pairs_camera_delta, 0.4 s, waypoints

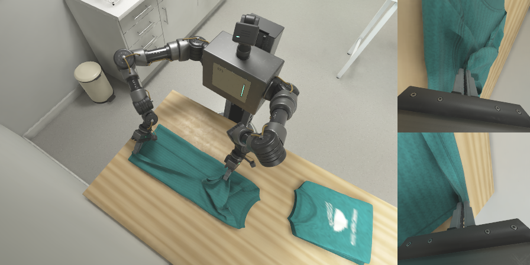R -342 104 1212, -41 88 25, -38 8 -92, 4. L 140 229 1135, -35 84 41, -47 22 -86, 4. Base. Camera 1937, -1 -46 -89

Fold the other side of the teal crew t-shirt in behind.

R: position x=+0 y=+0 z=+0 rotation rx=+0.0 ry=-0.1 rz=+0.0 grip=-4 | L: position x=+1 y=+0 z=+5 rotation rx=-0.3 ry=+0.7 rz=+0.2 grip=-1 | base forward=+0 left=+0 turn_left=+0.0
